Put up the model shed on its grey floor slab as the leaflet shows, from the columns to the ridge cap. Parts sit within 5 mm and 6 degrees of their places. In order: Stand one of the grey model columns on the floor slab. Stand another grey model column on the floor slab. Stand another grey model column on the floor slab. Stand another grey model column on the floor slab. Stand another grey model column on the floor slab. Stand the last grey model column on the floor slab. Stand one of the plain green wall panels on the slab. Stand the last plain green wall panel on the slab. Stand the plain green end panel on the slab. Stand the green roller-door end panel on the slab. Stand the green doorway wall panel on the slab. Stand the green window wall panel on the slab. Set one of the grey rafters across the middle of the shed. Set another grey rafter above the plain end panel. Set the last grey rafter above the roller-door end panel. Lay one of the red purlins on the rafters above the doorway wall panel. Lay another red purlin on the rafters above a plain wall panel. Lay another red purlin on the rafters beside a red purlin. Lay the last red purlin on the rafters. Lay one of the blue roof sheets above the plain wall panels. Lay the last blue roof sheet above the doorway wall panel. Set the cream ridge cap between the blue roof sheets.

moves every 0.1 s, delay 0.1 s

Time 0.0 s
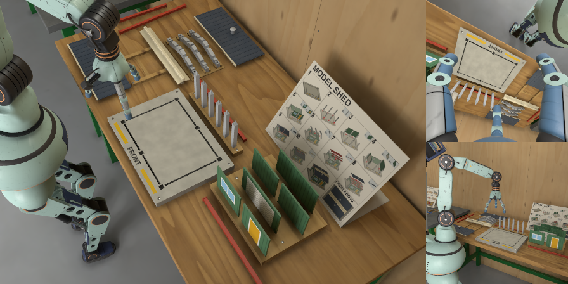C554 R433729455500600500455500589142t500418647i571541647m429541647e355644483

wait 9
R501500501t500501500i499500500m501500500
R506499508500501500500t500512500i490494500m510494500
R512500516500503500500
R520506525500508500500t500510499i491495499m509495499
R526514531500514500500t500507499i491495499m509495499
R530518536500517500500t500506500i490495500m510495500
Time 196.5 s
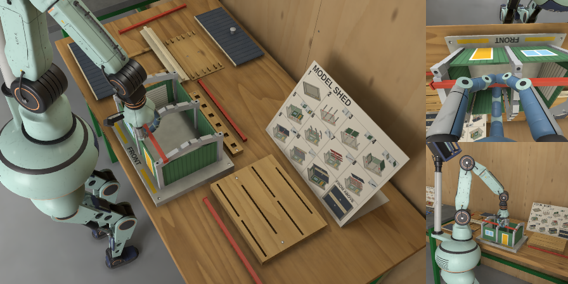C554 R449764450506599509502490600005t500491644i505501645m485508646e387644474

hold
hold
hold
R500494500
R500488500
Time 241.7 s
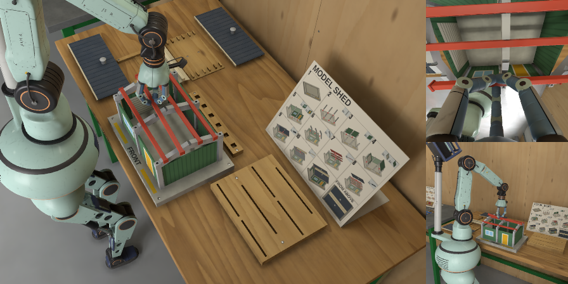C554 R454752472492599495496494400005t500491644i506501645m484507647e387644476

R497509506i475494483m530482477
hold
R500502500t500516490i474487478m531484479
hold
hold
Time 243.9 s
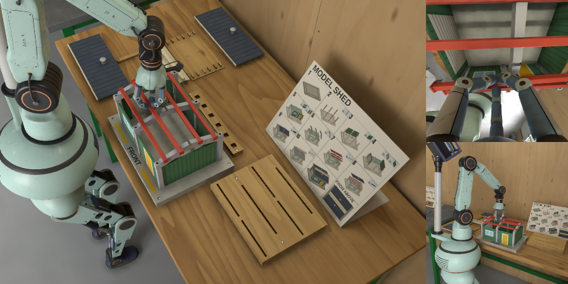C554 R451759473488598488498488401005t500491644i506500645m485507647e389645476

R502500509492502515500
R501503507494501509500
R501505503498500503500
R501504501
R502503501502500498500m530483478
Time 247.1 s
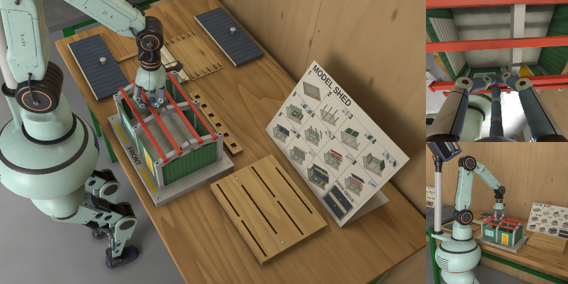C554 R452759473492599491497490401005t500491644i505500645m484507647e388644476

R500501500
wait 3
R501499501496499506500
R501496502492499512500
R502498506491499515500
R502501510491499515500
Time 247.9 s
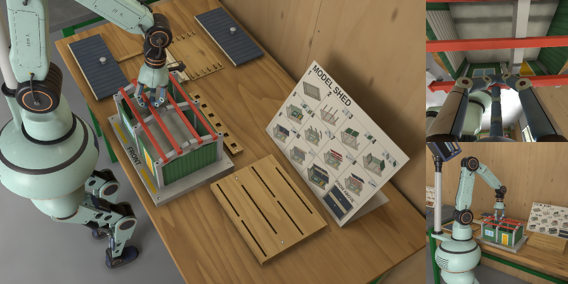C554 R451758474482597483500483401005t500491644i505500645m484507647e393645477

R501503508494500510500
R501504503
R501504501501500500500
R502502501502500498500
R501501501504500493500
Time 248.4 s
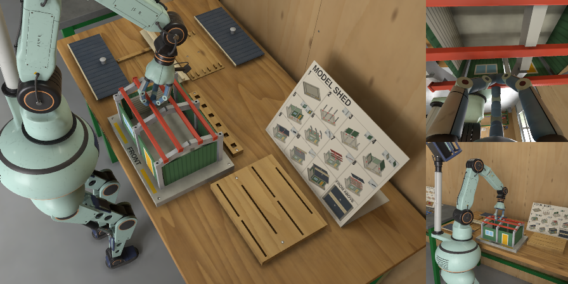C554 R452760476471593477503477403005t500491644i505500645m484507647e403648479

R499501499507500488500
R496501498508500486500i474488479m531485479
R496500498508500486500
R498500498505500491500
hold
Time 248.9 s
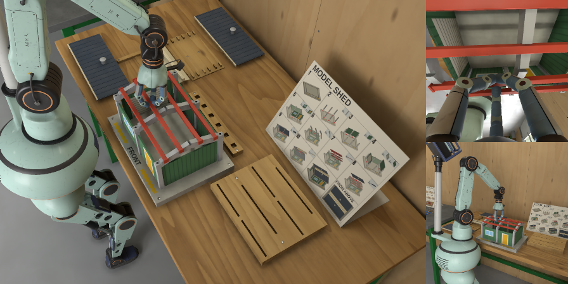C554 R452761476492599489499489401005t500491644i505500645m484507647e391645477

hold
hold
hold
R500501500
R500502501t500513493i480491485m524487485
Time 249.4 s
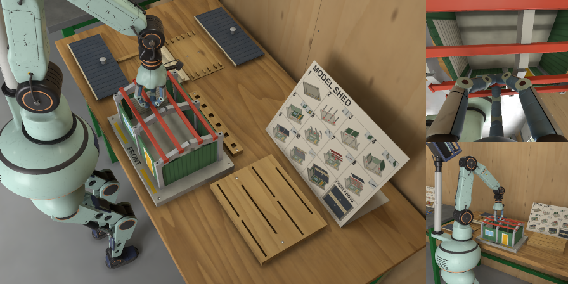C554 R452761476492599490498489401005t500491644i505500645m484507647e389645476

R500502501t500504498i493497496m509495496
R500501500t500499500i501500500m499500500
Rt500497500i502502500m498502500
Rt500495500i504502500m497502500
Rt500493501i510508500m496504499
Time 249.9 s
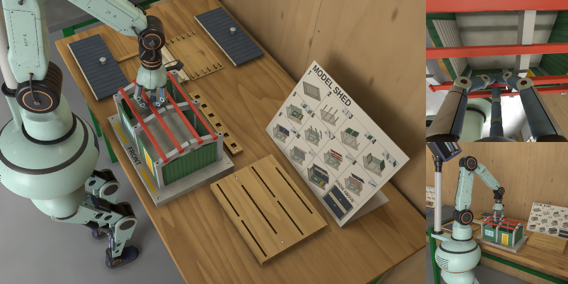C554 R452761476492599490498489401011t500488644i508501645m481509647e389645476

Rt500493502i511509501
Rt500495502i508507501m501501500
R500498500t500492501i508506501m499501500
R500489500m499501500
R500479501t500494501i505504501m497502500
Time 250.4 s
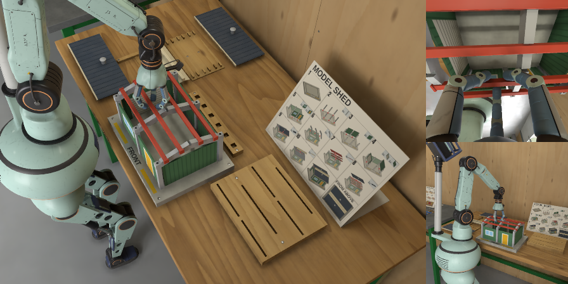C554 R452760476492599490498489401030t500477646i520511646m479512647e389645476

R501475504t500495500i504503500m496502500
R505477509
R511486520501500500500t500498500
R517495532502500499500
R522504541503500497500
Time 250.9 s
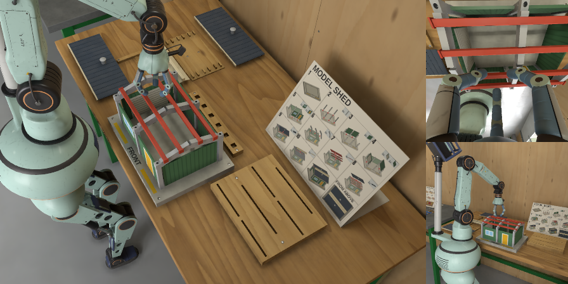C554 R455750482493599490498490400041t500471647i525514646m475514647e385644476

R524511546504500496500
R524514548505500496500
R524514548505500495500
R524514547505499495500
R525515548506499495500
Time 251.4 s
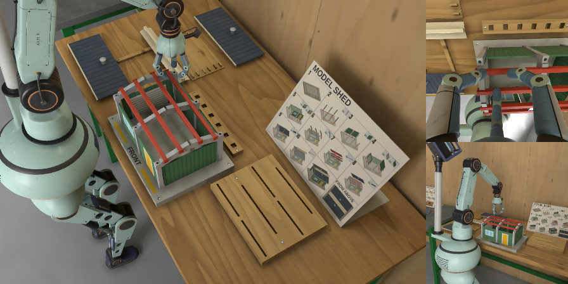C554 R468756507500600497498497400042t500471647i525514646m475514647e398647481

R525515548506500495500
R525515549505500495500
R525515549505500495500
R525515548506500495500
R525514548506500495500
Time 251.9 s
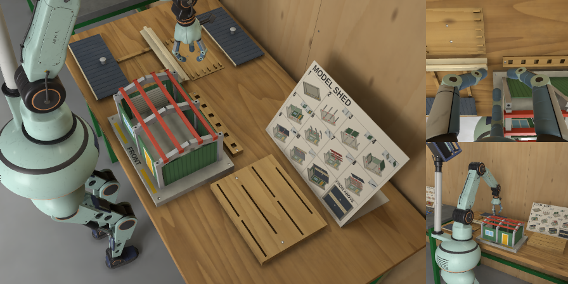C554 R481764534508600505499505400042t500471647i525515646m475514647e412654492

R526514549506499494500
R525515548505499494500
R525515548505500495500
R525515549506500495500
R526515548506500495500
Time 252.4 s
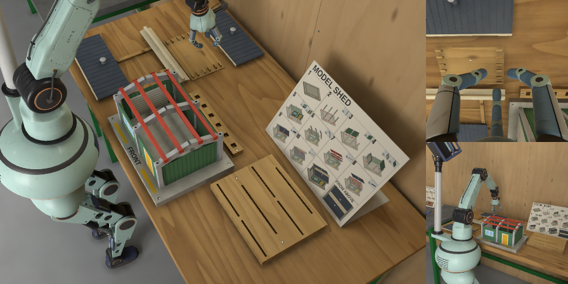C554 R495771560516598514500514401042t500471647i525515646m475514647e424666505

R525515547505500494500
R525515548505499494500
R526515549505499494500
R526515548505500495500
R525516548505500495500
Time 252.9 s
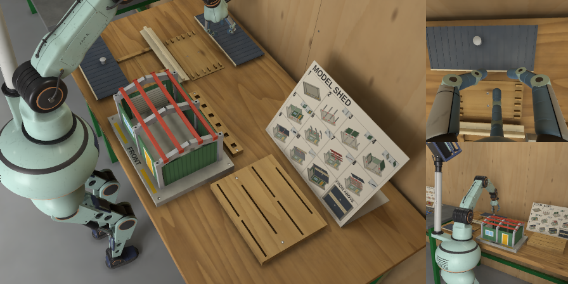C554 R508779587524595522502522402042t500471647i525515646m475514647e433683519

R524516544505500496500
R520516537503500497500
R516515529
R510514516
R504511506
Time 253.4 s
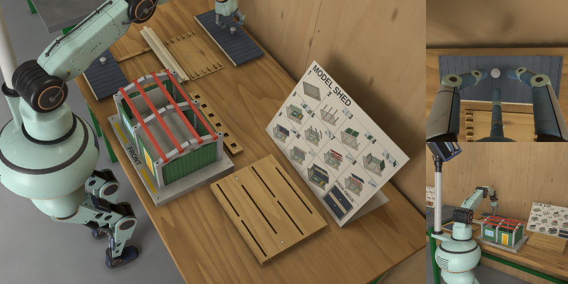C554 R518787607528593526503526403042t500471647i525515646m475514647e440709531

R501506501
hold
hold
hold
R501500500
hold
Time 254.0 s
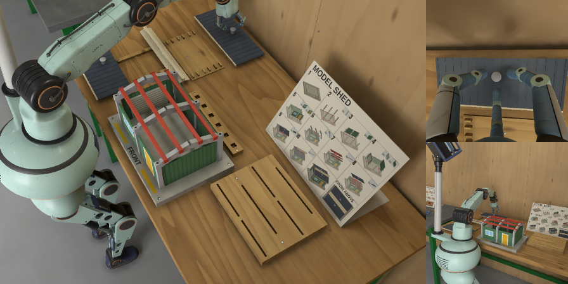C554 R519789608528592526503526404042t500471647i525515646m475514647e440713532

hold
hold
R499505501
R498511502
R499516501
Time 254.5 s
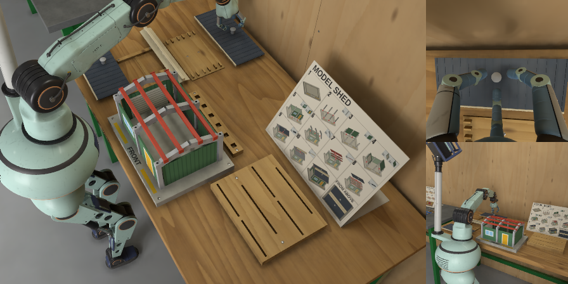C554 R519791608528592526503526404042t500471647i525515646m475514647e441714532

R500518501
R500516500
R500511500
hold
R500502500
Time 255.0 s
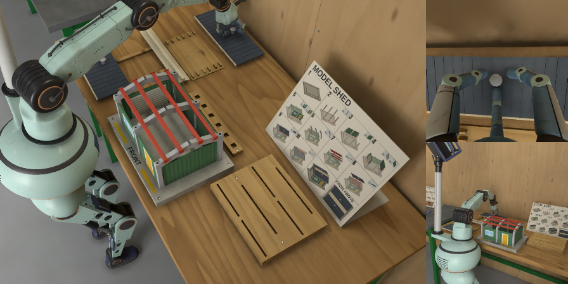C554 R519798608528592526503526404041t500471647i525515646m476513646e441718533

Rt500506500i495497500m504498501
Rt500512500i490494500m509495501
Rt500512500i490494500m510495501
Rt500512500i490494500m511495500
Rt500501499i499499499m502499498
Rt500503497i495497496m506496495
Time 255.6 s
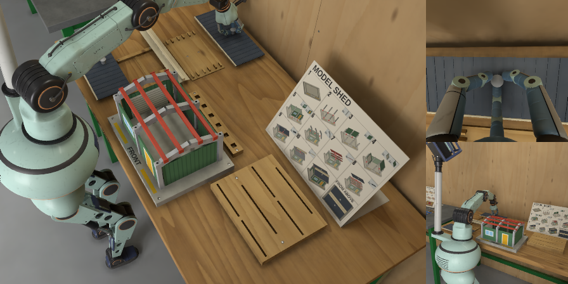C554 R519798608528592526503526404020t500483648i516509647m484509648e441718533

Rt500508494i489494492m511493492
Rt500509495m512493493
R500498500t500508496
R500492500
R500485500
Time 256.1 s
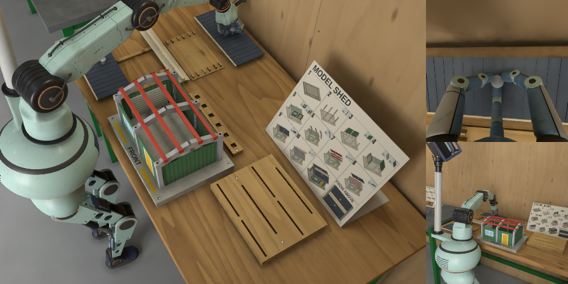C554 R519798608528592526503526404018t500484645i515509645m485509646e441718533

R499478500i491494495
R499475500
R500475500
R500475499
R498473495500499500500
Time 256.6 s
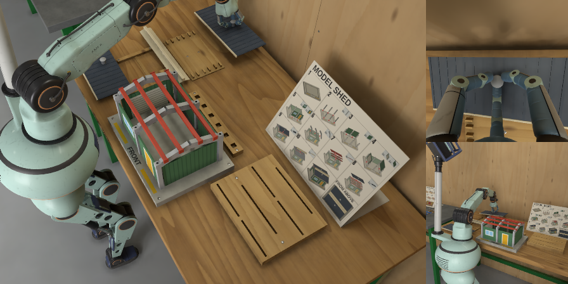C554 R519787608529592526503526404018t500484645i515508645m485509646e440712532

R496471489499497500500
R494472479496493500500
R492476472493488500500
R491482472492485501500
R492487476492485501500
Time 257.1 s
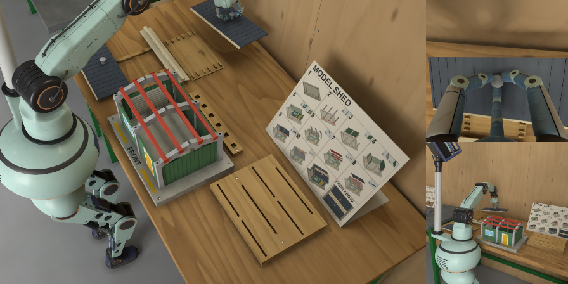C554 R516773600527593525514521403018t500484645i515508645m485509646e438697526

R492490477493484501500
R493490477493484502500
R493490476492484502500
R493491477493484502500i491496496m511492494
R493491477493484502500
